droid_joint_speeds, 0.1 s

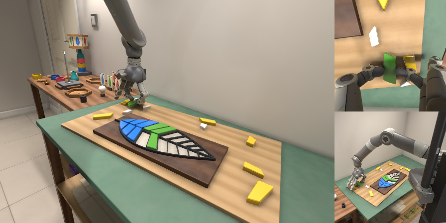R joints -54 71 -4 67 -7 49 -84, 471 529 40, 0 0 -100, -51 86 0, 25, tips 0 -26 158, 30 108 170, 0 22 160, -30 112 167. Torso joints 890. Base. Camera 356 -275 339, 31 87 -39, 95 -31 6

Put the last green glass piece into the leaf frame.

[0.00, -0.26, -0.06, 0.29, 0.10, -0.02, 0.26, 0.93, 0.000, 0.000, 0.000, 0.000, 0.000, 0.000, 0.000, 0.000, 0.000, 0.000, -0.025, 0.019, 0.000, 0.000, 0.000, 0.00]
